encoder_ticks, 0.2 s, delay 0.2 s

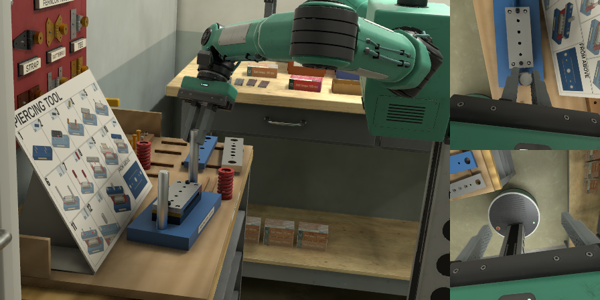R joints 119 51 -86 123 -59 101 -104, 410 -202 341, 0 1 -100, 0 -100 -1, 110. L joints 120 62 -122 125 -105 98 -49, 493 398 170, 15 48 -87, 95 -31 -1, 19. Torso joints 614. Base. Camera 253 1670 566, 13 -94 -31, -99 -16 6
3405,2631,1072,3453,1371,3200,866,110,3414,2755,655,3472,859,3162,1489,19,614,0,0,2048

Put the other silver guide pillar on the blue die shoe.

3405,2631,1072,3453,1371,3200,865,110,3407,2755,655,3472,853,3154,1494,0,615,0,0,2048
